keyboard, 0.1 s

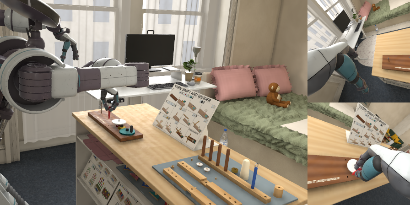R -222 614 1840, 0 100 -1, 100 0 1, 2, tips 21 46 153, 33 68 154, 9 69 154. L -501 373 2028, 0 100 0, -38 0 -93, 119, tips 21 14 152, 30 -130 154, 6 -130 154. Base. Camera 755, 2 29 96, 100 -7 0

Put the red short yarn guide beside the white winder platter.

R> a1 f10 w2 x2
